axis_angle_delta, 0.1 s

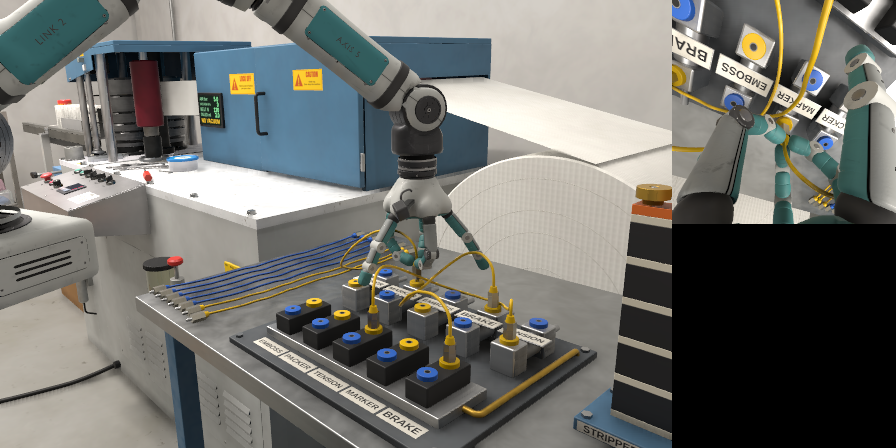R 520 -411 882, 1 0 -100, 70 72 1, 8, tips 0 -11 131, 99 -32 140, 9 9 131, -9 9 131, -100 -32 140. Base. Camera -289 -756 1189, 82 50 -26, 51 -86 -3

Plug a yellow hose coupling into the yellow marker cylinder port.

position: -0.1 0.1 -0.7; rotation: -0.07 1.00 0.02 0.6; gripper: 0.0; thumb: 0.0 0.6 -0.4; index: 0.1 -0.1 -0.1; middle: -0.6 -0.5 -0.4; ring: 0.6 -0.5 -0.4; little: 0.0 0.0 0.0
base: 0.0 0.0 0.0
